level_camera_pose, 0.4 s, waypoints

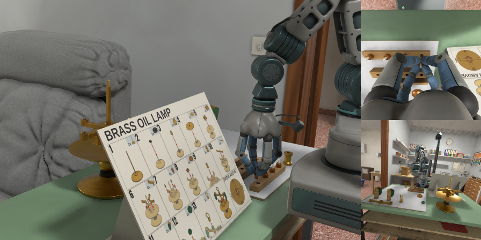R 222 433 1139, -1 100 0, -98 -1 -21, 11, tips 0 -15 157, 15 0 157, 0 15 157, -15 0 157. Base. Camera 498, 1 26 96, 100 -4 0
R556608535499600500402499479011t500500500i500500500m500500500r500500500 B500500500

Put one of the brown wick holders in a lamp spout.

R543600549500600501405500468000t500508496i487500493m500488494r513500493
